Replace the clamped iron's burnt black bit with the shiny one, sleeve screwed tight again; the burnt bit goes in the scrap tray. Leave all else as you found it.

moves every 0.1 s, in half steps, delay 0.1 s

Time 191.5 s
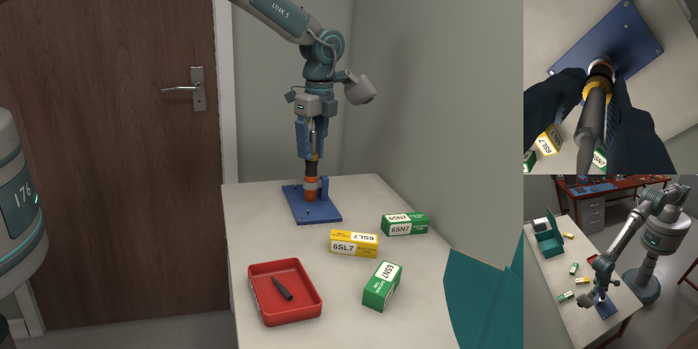C524 R532586462500600501577500564026e453479426

R500496492498552500500
R500496492498552500500
R498496491498550500500
R498496491498550500500
R498496491498550500500
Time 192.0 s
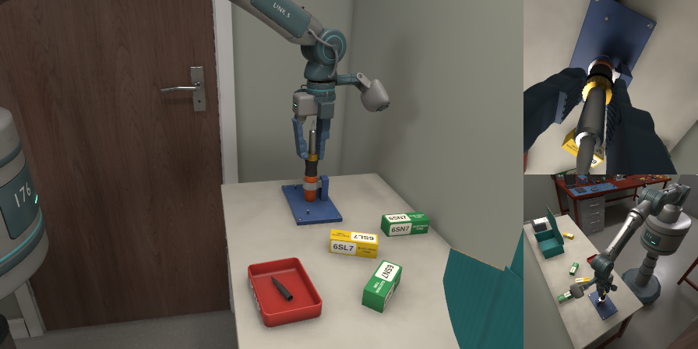C524 R532586461500600501597500523026e454479425

R496496491498552500500
R496496491500550500500
R496496491500538500500
R495496493500526500500
R496496497500496500500
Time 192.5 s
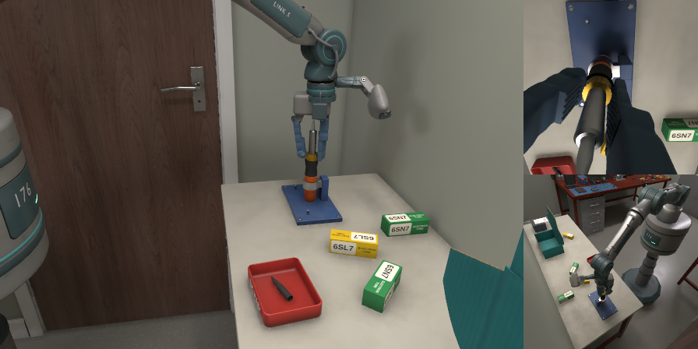C524 R532586460501600500598499482026e454478424

hold
hold
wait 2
R498496500502498500523
hold
hold
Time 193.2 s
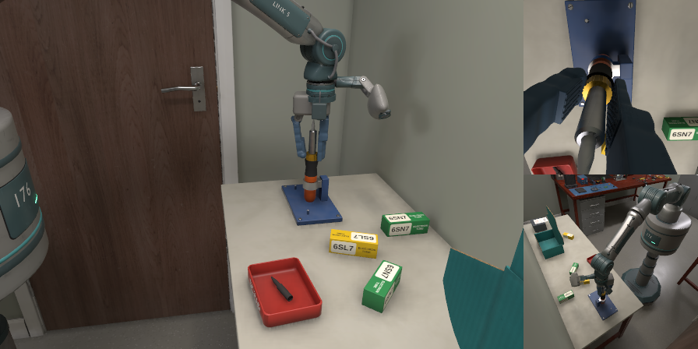C524 R532586459501600500599499483026e454478424

hold
hold
R496498497
R496492497
R501472496500500502500
R505444497
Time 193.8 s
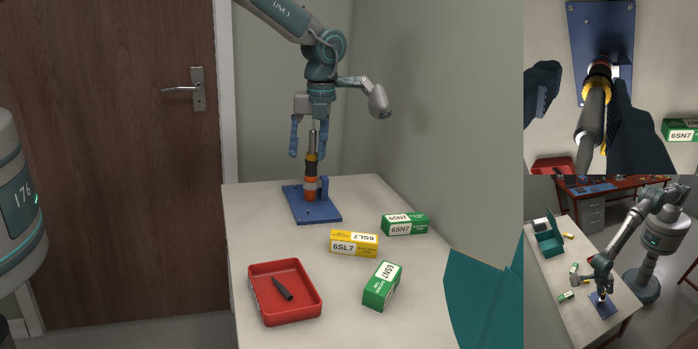C524 R533585460501600501599499484049e454478424

R505414497
R500396498
R498388498
R495390497
R487396491
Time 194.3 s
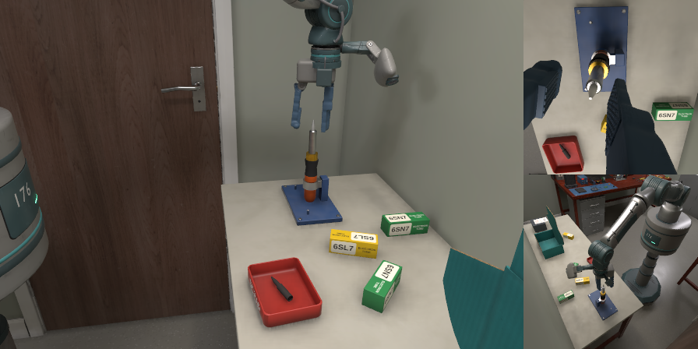C524 R534564460500600501599500484049e451467423

R474404487
R448422475
R429442467
R429460465
R446472473
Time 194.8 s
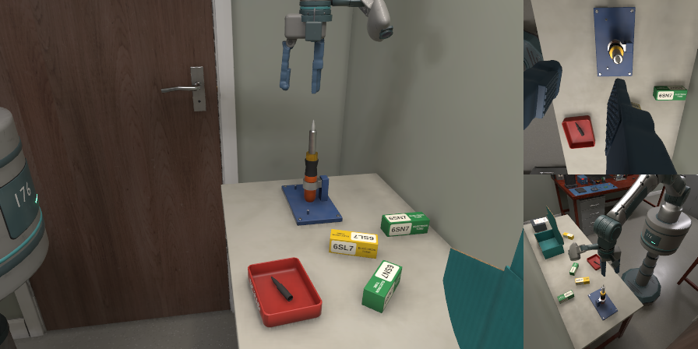C524 R524543455500600501599500484049e442445419

R473486484
R491494494
hold
hold
hold
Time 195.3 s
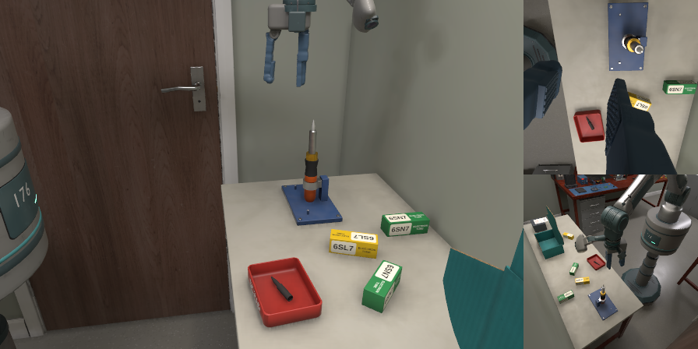C524 R518540452500600501599500484049e437437416

hold
hold
hold
hold
hold
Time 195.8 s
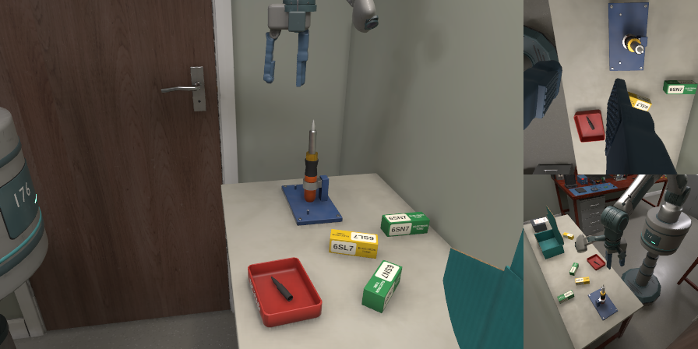C524 R518540452500600501599500484049e437437417

hold
hold
hold
hold
hold
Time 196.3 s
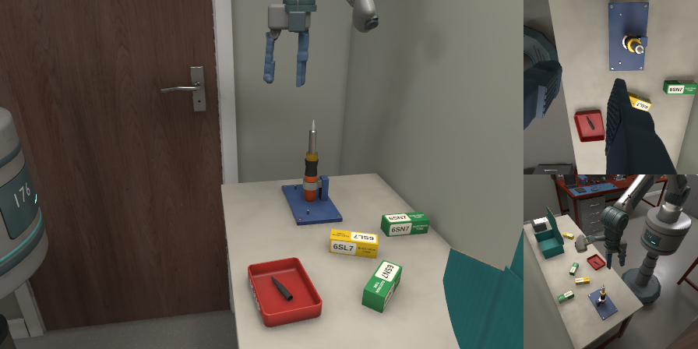C524 R518540452500600501599500484049e437437417

done
